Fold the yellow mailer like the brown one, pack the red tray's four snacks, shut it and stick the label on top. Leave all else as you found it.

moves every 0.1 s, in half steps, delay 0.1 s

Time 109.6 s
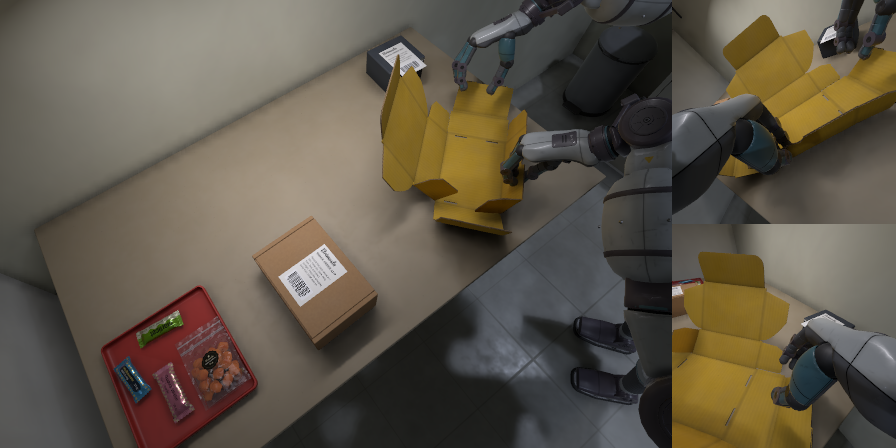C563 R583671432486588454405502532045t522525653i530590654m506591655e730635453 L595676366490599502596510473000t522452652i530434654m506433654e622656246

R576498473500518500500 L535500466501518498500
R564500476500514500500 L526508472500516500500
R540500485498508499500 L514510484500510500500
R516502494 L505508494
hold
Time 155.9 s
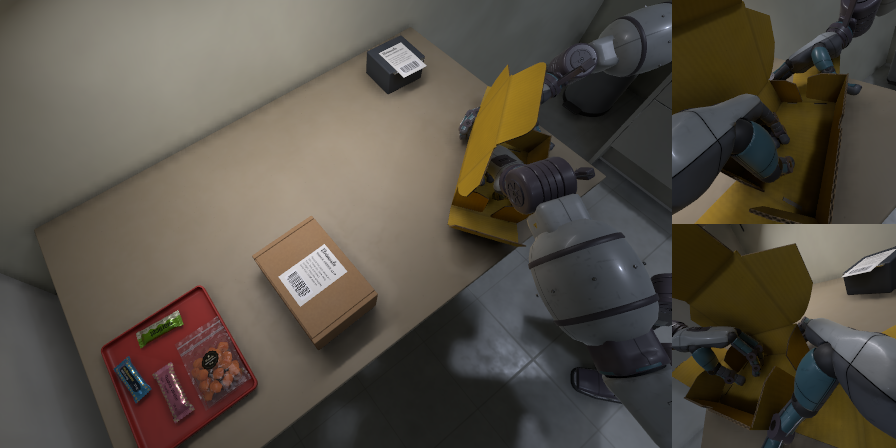C563 R594687398475550417404499528119t520456630i530659630m506653638e742637453 L582688367514599509533503406024t522464652i530419653m506418652e616647230

R489506499500506500500m500500499
R489506499m500498501
Rm500500499
R493506497501504503500t501504503
Rt501505504i500499501m500498502
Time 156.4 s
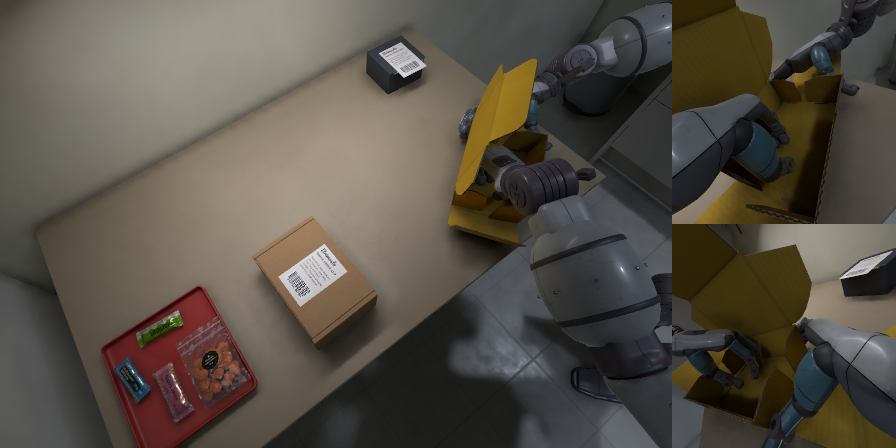C563 R593687399474550418404498529119t520457631i530657632m506652637e741637453 L582688367514599509534504406024t522463652i530419653m506418652e616647230

R495508496i500498501
Rt501503502i501500500m500498502
R495506496t501505503i500499501m500498502
R496504498500502500500
R496504498
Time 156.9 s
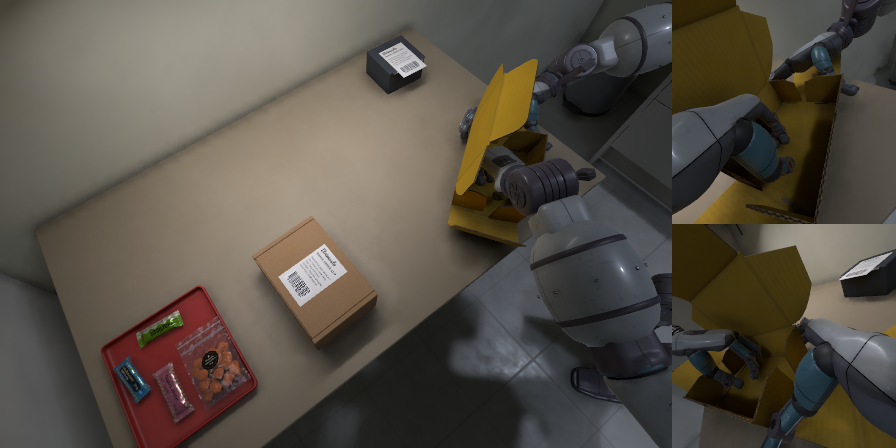C563 R594687399474550417404498529119t520459632i530656633m506649641e742637453 L582688367514599509534504406024t522463652i530419653m506418652e616647230

R496502498
R498500499i500499501
R497500501500502500500
R499500502i500499501
R499498502501502498500t502502502
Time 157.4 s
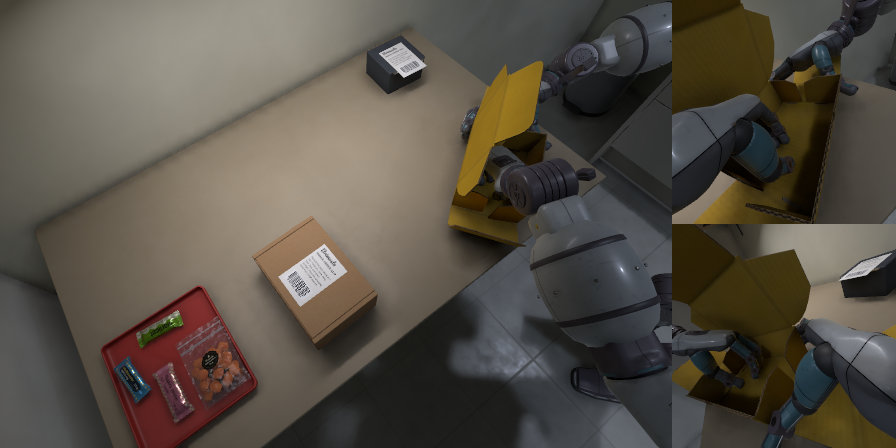C563 R594686399474550417404498529119t519461634i529656634m506648642e742637453 L582688367514599509534504406024t522463652i530419653m506418652e616647230

hold
R497500503i500498502m500499501
Rt502502502
Rm500498502
Rt502503502i501498501m500498501
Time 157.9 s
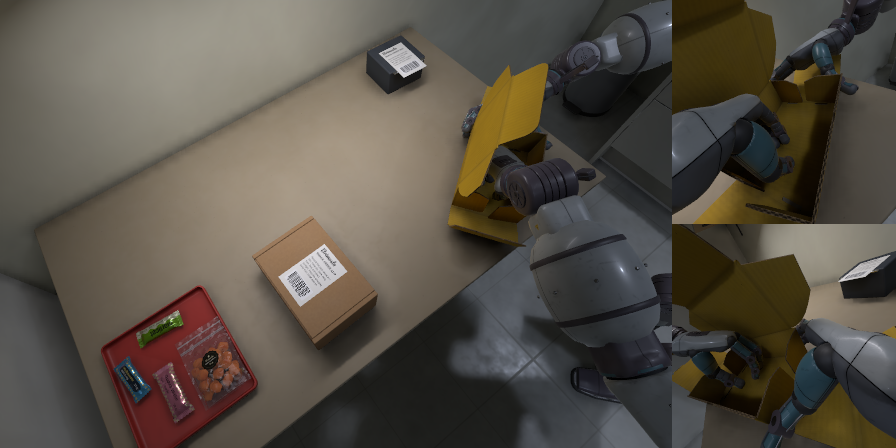C563 R594686399474550418404498529119t520463635i529654635m506648642e743636454 L582688367514599509534504406024t522463652i530419653m506418652e616647230

Ri501498501m500498501
hold
Ri500499501m500498501
hold
hold
hold
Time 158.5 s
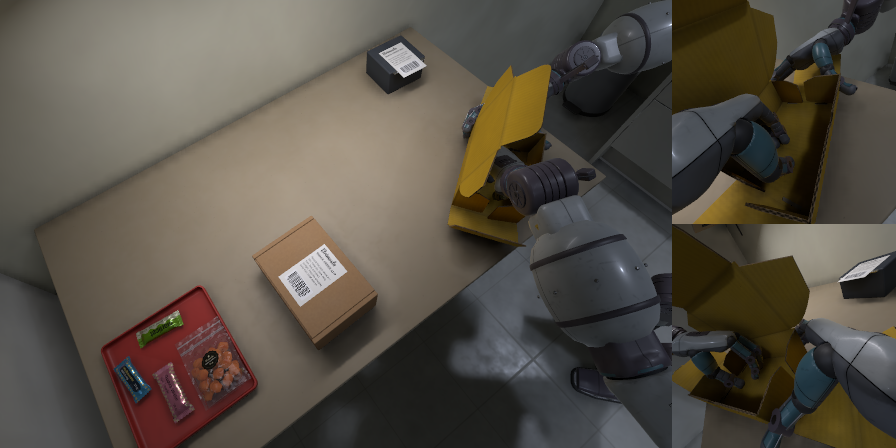C563 R594686399474551418404498529119t520464636i530653636m506647643e743636454 L582688367514599509534504406024t522463652i530419653m506418652e616647230

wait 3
R495506498499498497500t501501500m500499500
R495508498t500499500m500499500
R494510495i500501499m500501499
R494512495501498498500t500499499
R494512495t500499498i500502498m500502498
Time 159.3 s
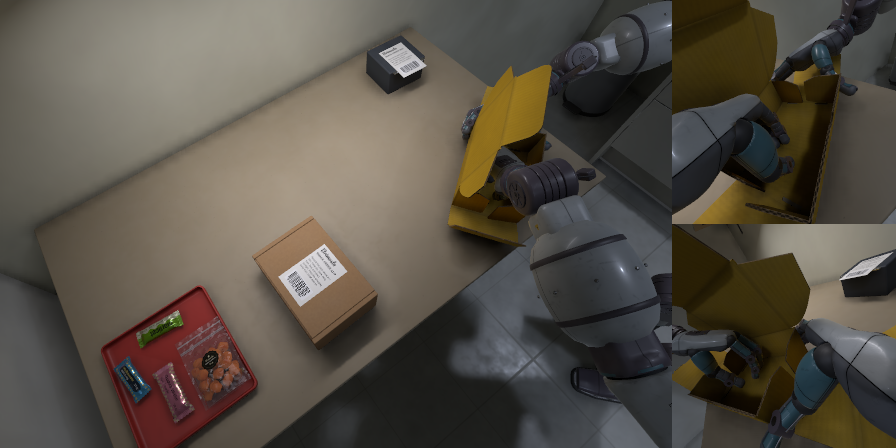C563 R594686399475550417404499528119t520462636i530653636m506647643e742636453 L582688367514599509534504406024t522463652i530419653m506418652e616647230

R494510495499498497500t500499498i500502498m500502498
R494508495t500496496i500504496m500506495
Rt501494496i500505496m500510492
Rt502494496i500505496m500510491
Rt502495497
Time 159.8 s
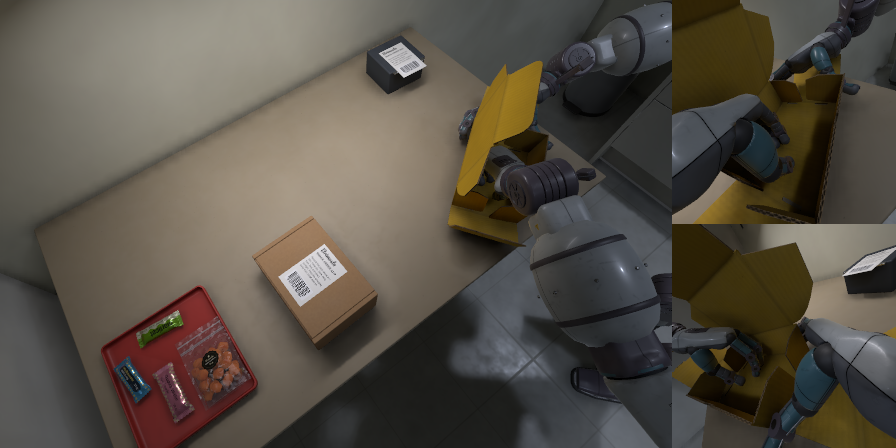C563 R594687398478550417403501526119t520456630i530660630m506658634e740637453 L582688367514599509534504406024t522463652i530419653m506418652e616647230

Rt503497498i500502498
Ri500501499
L497504501500500500500
Ri500498501
Ri500498502 Lt500499500
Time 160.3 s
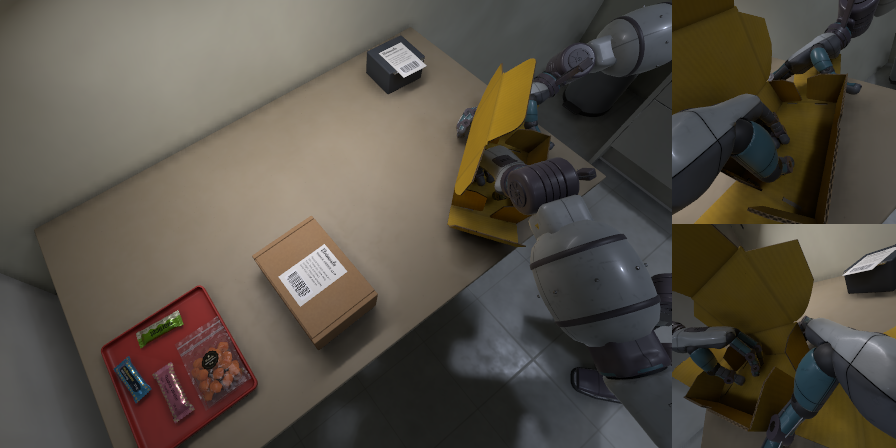C563 R593688398477550417404500526119t522455629i530662628m506660631e741637453 L582688368513599509533504406023t522463652i530419653m506419653e616647230

Lt500499500
Rt500499499i500499502 Li500501500
Rt499500500
Rt499501500 L500504500
Ri501499501
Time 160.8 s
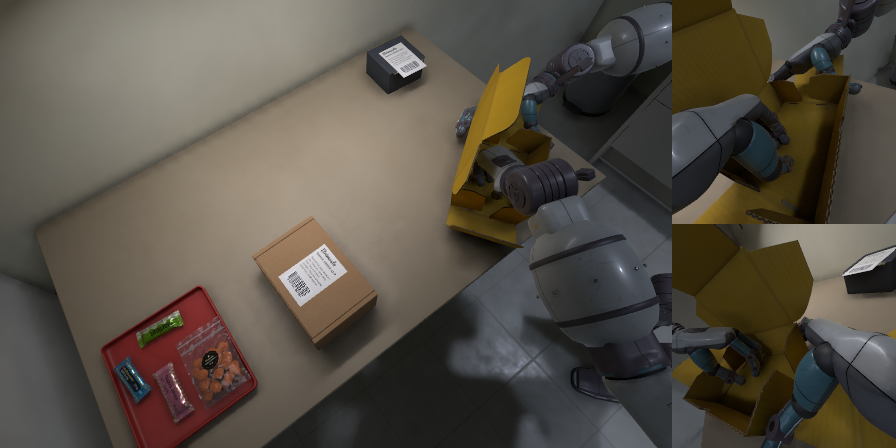C563 R593687398477550417404501527119t522455630i529660631m506660631e741637453 L582688367513599509534504406021t522462652i530420653m506420653e617647230

L500500500500500500500
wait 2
Ri500499500
hold
R500502500 Lt500505501i500494501m500494501
R498502504 Lt499522503i500479503m500482503
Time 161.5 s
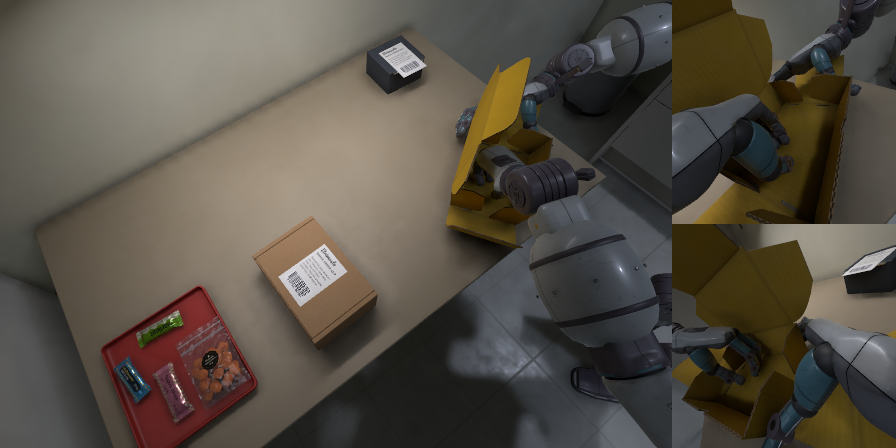C563 R593688398477550417404501527119t521456630i530659631m506660631e741637453 L582687367513599509534504406022t522462652i530420653m506419653e616647230

R496502505 Lt500535502i500466502m500474503
R496502505 Lt500533500i500469500m500469501
R496502505i500501499 L502490495500502496500t500529497m500475498
R498502505 L508464488504504495500t500514498m500479497
L511432481506510496500t500504499m500492498
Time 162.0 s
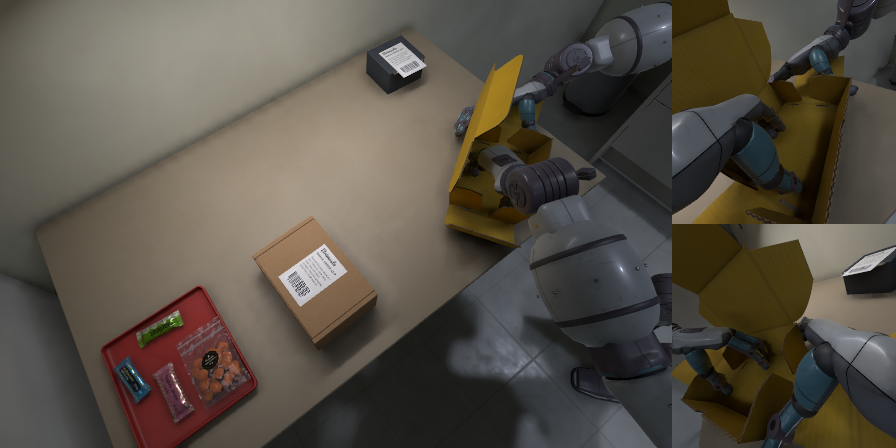C563 R592688399477550417404501527119t521456630i530659630m506660631e740637453 L582685367515598509533504406101t521504653i530382655m506382655e616646228

R500500500 L515414476506516496500t500497500m500501500
L512408468505522494500t500497501
L507412457505526489500m500504501
L500420443505530485500
L493428433506532481500
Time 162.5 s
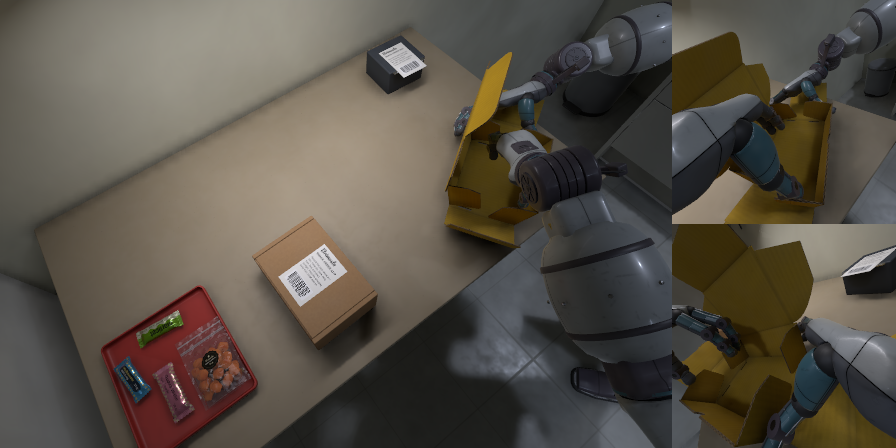C563 R592688399477550417404501527119t521456630i530660630m506660631e740637453 L585666360520597512519508402101t521503653i530382655m506380654e613639223

L481444425509532489500
L471462423515530500500
L459482422518528513500e512492450
L449496419522526523500e518498447
L444504424525524527500e523504449
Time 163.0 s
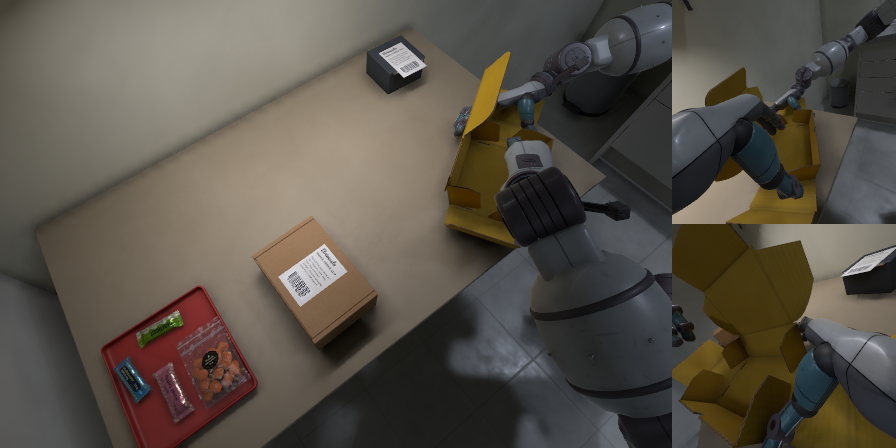C563 R592688399477550417404501527119t521456630i530660630m506660631e740637453 L579652340524596517489520403101t521503654i530382655m506382654e614634210

L450508431523522526500
L463506450515516520500
L478504470508510512500
L490502489504504506500
hold
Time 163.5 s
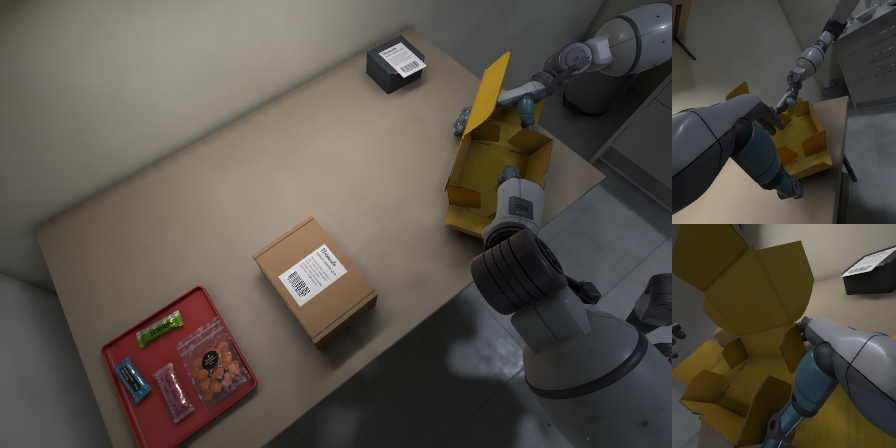C563 R592688399477551417404501527119t521456630i530660630m506660631e740637453 L568653327510595529470531410101t521503654i530382655m506382654e618636203

hold
L490544507513506495500
L482582516526510490500
L489598528536506488500
L501576536540502494500
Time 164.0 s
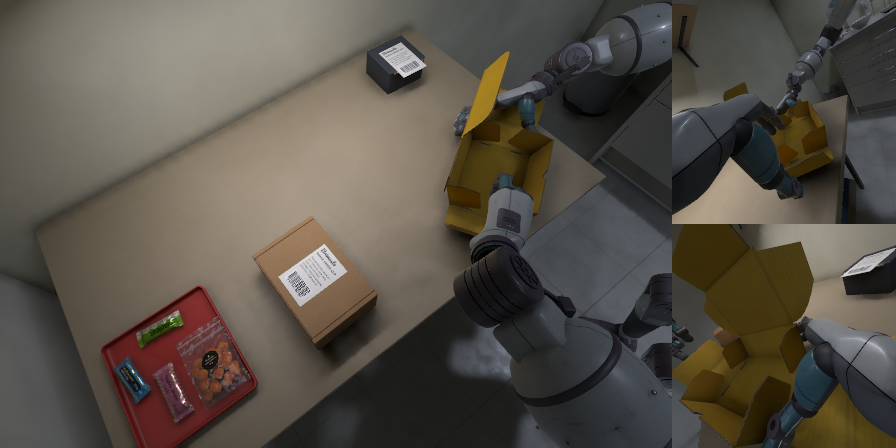C563 R592688399477551417404501527119t521456630i530660630m506660631e740637453 L566663329515590540468543416101t521503654i530382655m506382654e623646209

L512562527540502503500
L514550517537502510500e547558517
L506536520532500512500
L499524535526500510500
L494506546516502507500
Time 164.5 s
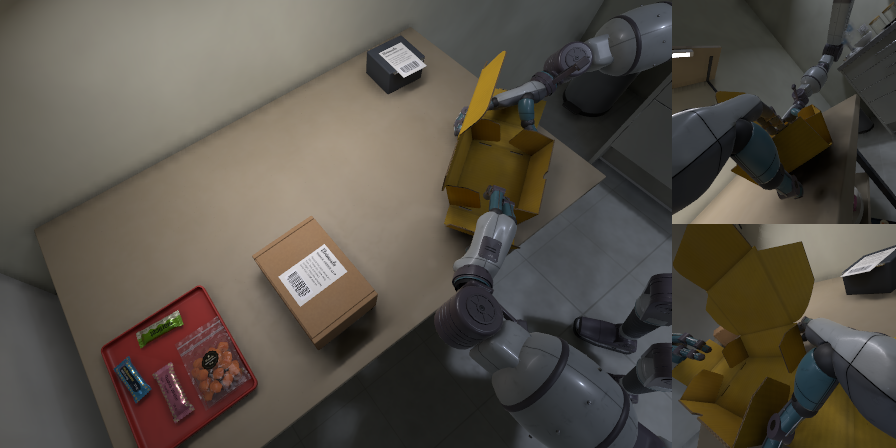C563 R592688399477551417404501527119t521456630i530660630m506660631e740637453 L568675336513574566465565433101t521503654i530382655m506382654e632659214

L493488549509502504500
L493466539508502501500
L498464523508502497500
L499474511505500498500
hold
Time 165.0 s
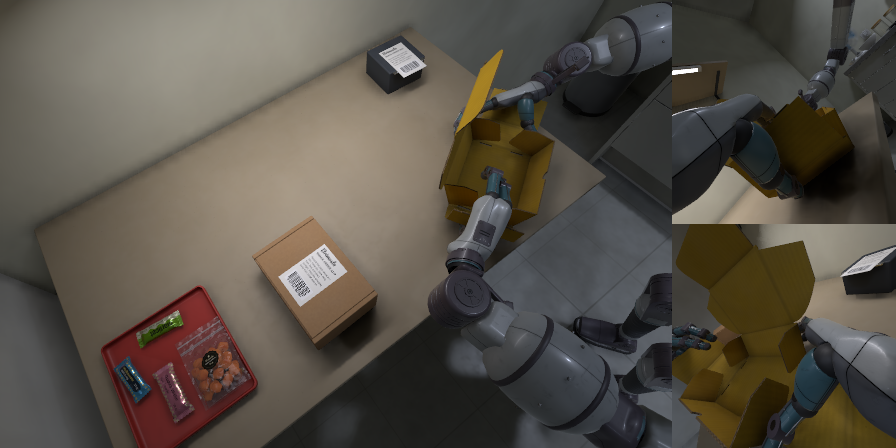C563 R592688399477550417404501527119t521456630i530660630m506660631e740637453 L567670347513566574462572442101t521503654i530382655m506382654e631662224

Ri500500501
hold
Lt500499499
R503500499500504500500i500499501
R505502498499506497500
R508502497499508497500
